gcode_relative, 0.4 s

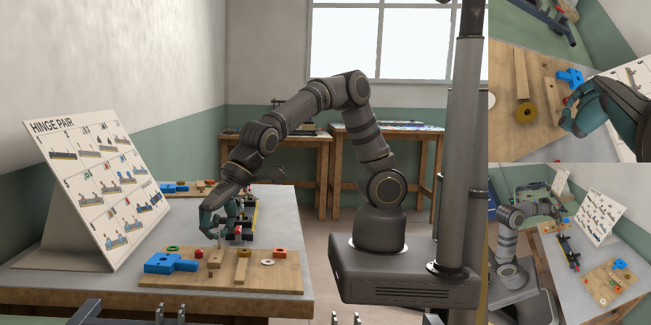R 441 326 38, 0 0 -100, 76 65 0, 0, tips 15 29 90, 17 44 92, 6 37 57. Base. Camera 336 1143 327, 7 -98 -17, -100 -7 2

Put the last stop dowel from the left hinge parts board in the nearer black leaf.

G91 G1 X-3.8 Y-23.4 Z37.0 A0.4 B-0.6 C-9.8 S0.3
M100 (index) 0.4 -1.1 0.3
M100 (middle) 0.0 0.1 -1.8
